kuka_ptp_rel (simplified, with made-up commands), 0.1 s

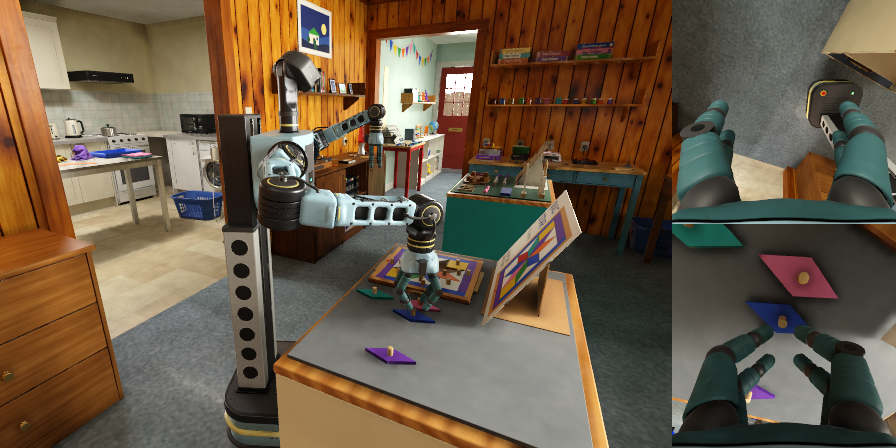R joints 43 82 -51 103 83 -84 19, 420 -431 66, 1 1 -100, 100 0 1, 20, tips 19 -18 131, 19 18 131, -19 19 131, -19 -18 131. L joints -37 86 63 110 97 -115 109, 355 449 260, 0 0 -100, 0 -100 0, 112, tips 19 66 131, 19 -66 131, -19 -66 131, -19 66 131. Torso joints 642. Base. Camera 274 -1193 504, -6 95 -31, 100 6 0

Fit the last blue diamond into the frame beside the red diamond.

R: GRIP(20.6)
L: PTP_REL {A1 0.02, A2 -0.03, A3 0.02, A4 0.05, A5 0.00, A6 -0.03, A7 0.03}
